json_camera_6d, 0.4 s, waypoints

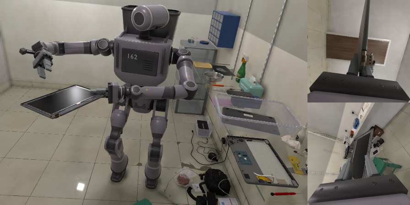R -511 -142 1112, 42 68 -60, -69 67 27, 38. L -294 -45 1133, -97 3 -23, 7 -91 -40, 10. Camera 645, 9 -89 -45
{"right": {"position": [-0.511, -0.142, 1.112], "rotation": [-0.590, -0.301, -0.749, -0.690, 0.670, 0.274], "gripper": 0.038}, "left": {"position": [-0.294, -0.045, 1.133], "rotation": [0.224, 0.406, -0.886, 0.072, -0.914, -0.400], "gripper": 0.010}}

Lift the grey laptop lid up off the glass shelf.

{"right": {"position": [-0.511, -0.142, 1.113], "rotation": [-0.590, -0.301, -0.749, -0.690, 0.670, 0.274], "gripper": 0.038}, "left": {"position": [-0.301, -0.052, 1.140], "rotation": [0.194, 0.391, -0.900, 0.102, -0.920, -0.378], "gripper": 0.000}}
